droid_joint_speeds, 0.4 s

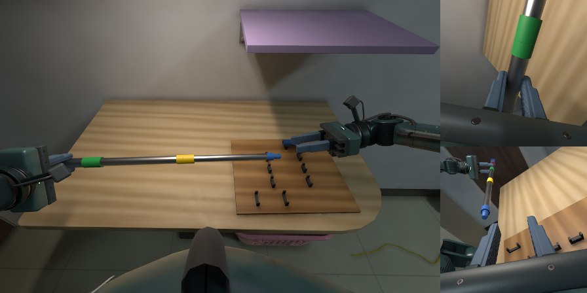R joints 83 63 -112 81 0 67 83, 467 -226 157, 3 98 -20, 94 -9 -33, 40. L joints 58 93 -81 142 16 -51 -10, 419 330 171, 82 1 -57, -57 1 -82, 21. Torso joints 416. Base. Head -3 46. Camera 110 -4 525, 70 -4 -72, -5 -100 0

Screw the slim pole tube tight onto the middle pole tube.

[-0.15, -0.12, 0.30, -0.30, -0.45, 0.01, -1.79, 0.64, 0.26, -0.20, 0.40, -0.35, 1.79, -0.64, -1.13, 1.00, 0.008, 0.000, 0.000, 0.000, 0.00, 0.00]
